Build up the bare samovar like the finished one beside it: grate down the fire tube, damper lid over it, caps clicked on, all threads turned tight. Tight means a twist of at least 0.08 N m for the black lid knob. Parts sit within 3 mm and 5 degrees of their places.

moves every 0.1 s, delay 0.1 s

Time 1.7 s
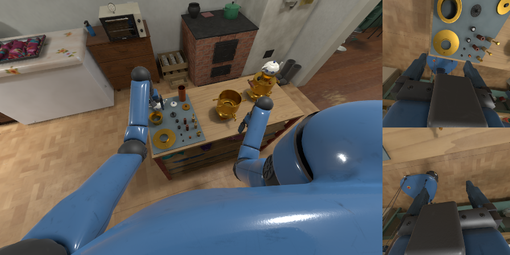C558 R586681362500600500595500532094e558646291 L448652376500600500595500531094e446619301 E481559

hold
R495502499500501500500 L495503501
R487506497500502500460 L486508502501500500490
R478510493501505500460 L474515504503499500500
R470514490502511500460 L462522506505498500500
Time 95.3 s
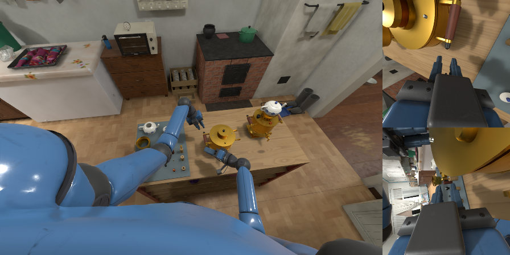C555 R523693346429544555553585501023e556651236 L519690384547588495412546486023e467633313 E514556

R498501499492493485500 L511514498504500497500
R499501501492493485500 L506507499502500498500
R500502501492493485500
R500502501492492485500 L500500500
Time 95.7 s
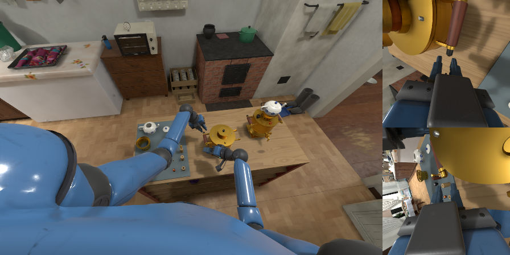C555 R522694346436563543570572498023e556651241 L523695384550587501414550488023e467636309 E514556

R501502501492492485500
R502501501492491486500
R502501500492491486500
R503502500492491486500
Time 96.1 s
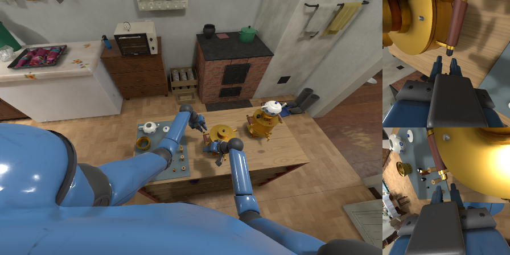C555 R523694346449583525585552501023e555649250 L523695384550587501414550488023e467636308 E514556

R503501500492490487500
R503500501492490487500
R503500501493491487500
R502499501495494490500
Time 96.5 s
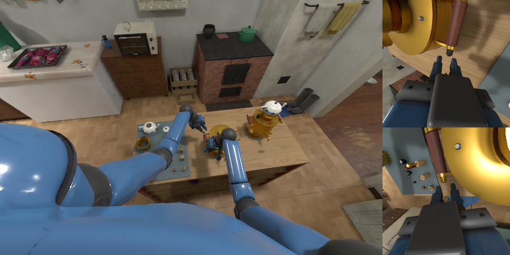C555 R524695346465593508594534509023e553647261 L523695384550587501414550488023e467636308 E514556

R502499501496496493500
R501499500498498496500
hold
hold
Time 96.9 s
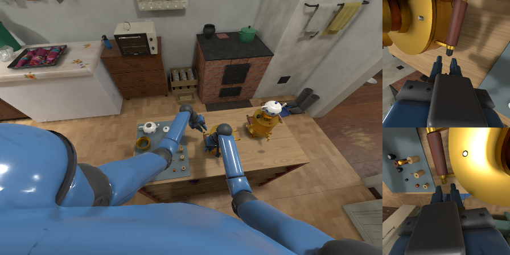C555 R525695346474596502596526512023e551645266 L523695384550587501414550488023e467636308 E514556

hold
R500500500500500500478 L500500500500500500477
hold
hold
hold
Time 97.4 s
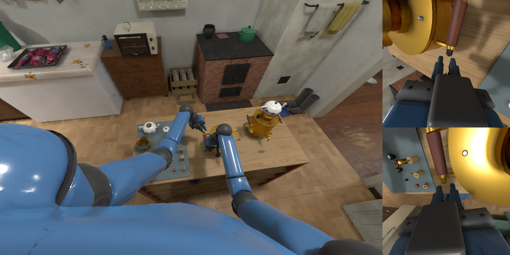C555 R525695347474596502596526512013e551645266 L523695384550587501414550488010e467636308 E514556

hold
hold
R500499501 L500499498
R500500504 L500499495
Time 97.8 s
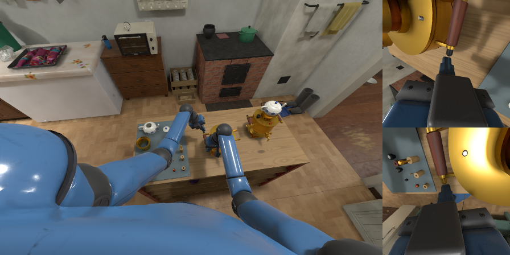C555 R525695347474596502596526512000e551645266 L523695384550587501414550488000e467636308 E514556

R499500506 L501500494
R499500505 L501500495
R499500504 L501500495
R500500504 L501500495
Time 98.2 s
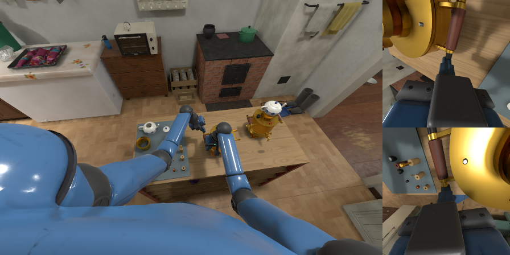C555 R525695349474596502596526512000e551644268 L523695382550587501414550488000e467637306 E514556

R500499505 L501500494
R499499508 L501501491
R499499510 L501502489
R498498513 L502502487
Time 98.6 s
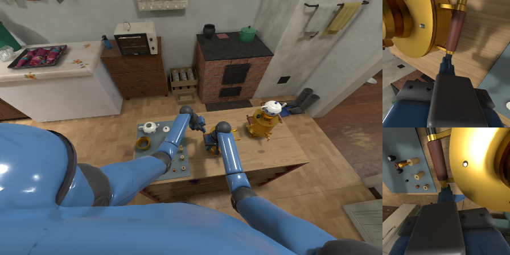C555 R525695349474597500596526512000e551643270 L523694382550587503414550488000e467638305 E514556

R498498515 L502503485
R498498516 L503503483
R498497517 L503503482
R498497517
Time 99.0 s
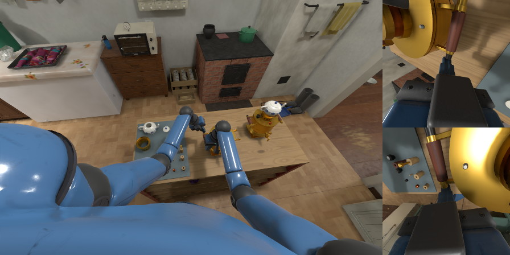C555 R525696349474597498596526512000e550643271 L523694382550587506414550489000e466639303 E514556

hold
hold
R500497503 L501504496
R501497490505502501500 L498504509494502499500
R499499486501505502500 L494502513494497499500
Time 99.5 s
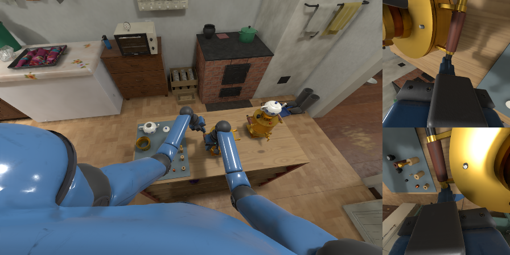C555 R525695349474597500596526512000e551643270 L523694382550587504414550489000e467639304 E514556

R497500490499508502532 L491500510493493499500
R493499496498512503500 L488502505491489498500
R491500499496515504500 L487503503490486498500
R490499501495516505500 L486503502490485498500
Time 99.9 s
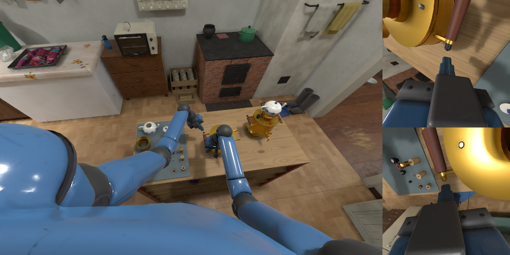C555 R523695345471596502596529500005e551645265 L519695386551586500417550475000e466635310 E514556

R490499503495516505500 L486503501490485498538
R490499503495516504500 L487504500490485498500
R489499503495516504500 L487503500490485498500
R489499504495516505500 L487503499490486498500
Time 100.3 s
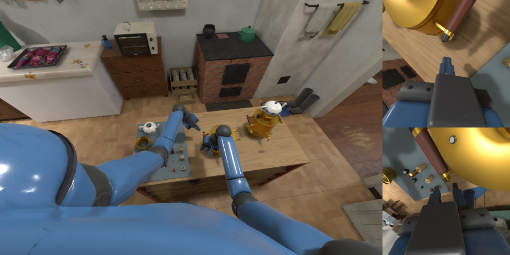C555 R519695346465594503590534475032e551645265 L514697386554584499427546449000e463636310 E514556

R490499504494516505500 L486503499489486498500
R489500504494516505500 L487503499489485498500
R489500504494515505500 L487502499490485498500
R489499504494515505500 L487503498490486498500
